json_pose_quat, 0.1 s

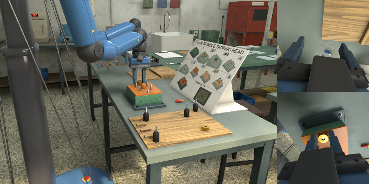R 386 58 81, 0 0 -100, 100 0 0, 34. L 432 361 115, 0 0 -100, 100 -2 0, 94. Base. Camera 126 -1031 415, 22 92 -33, 97 -23 0
{"right": {"position": [0.386, 0.058, 0.081], "rotation": [0.001, -0.709, -0.705, -0.001], "gripper": 0.034}, "left": {"position": [0.432, 0.361, 0.115], "rotation": [0.001, -0.714, -0.701, 0.001], "gripper": 0.094}, "base": [0.000, 0.000, 0.000]}

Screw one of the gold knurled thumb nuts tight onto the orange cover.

{"right": {"position": [0.386, 0.057, 0.081], "rotation": [0.001, -0.525, -0.851, -0.001]}}
